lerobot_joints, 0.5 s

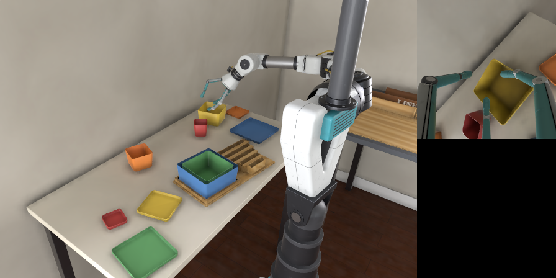R joints 77 60 -83 74 -88 43 -13, 753 -327 97, 58 26 -77, -71 -31 -64, 73, tips 0 -43 200, 37 21 199, -37 21 199. Torso joints 352. Base. Camera -340 767 844, 60 -60 -53, -70 -71 1
{"j1.pos": 77.4, "j2.pos": 59.5, "j3.pos": -83.1, "j4.pos": 74.2, "j5.pos": -87.7, "j6.pos": 43.3, "j7.pos": -13.0, "grip.pos": 42, "thumb_x.pos": 0.0, "thumb_y.pos": -43.1, "thumb_z.pos": 199.6, "index_x.pos": 37.0, "index_y.pos": 21.2, "index_z.pos": 199.4, "middle_x.pos": -37.1, "middle_y.pos": 21.2, "middle_z.pos": 199.4, "t1.pos": 351.6, "forward.pos": 0.0, "left.pos": 0.0, "turn_left.pos": 0.0}

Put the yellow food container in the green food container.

{"j1.pos": 76.5, "j2.pos": 59.1, "j3.pos": -83.3, "j4.pos": 73.9, "j5.pos": -88.3, "j6.pos": 42.1, "j7.pos": -12.8, "grip.pos": 41, "thumb_x.pos": 0.0, "thumb_y.pos": -42.8, "thumb_z.pos": 199.6, "index_x.pos": 36.8, "index_y.pos": 21.0, "index_z.pos": 199.4, "middle_x.pos": -36.9, "middle_y.pos": 21.0, "middle_z.pos": 199.4, "t1.pos": 351.6, "forward.pos": 0.0, "left.pos": 0.0, "turn_left.pos": 0.0}
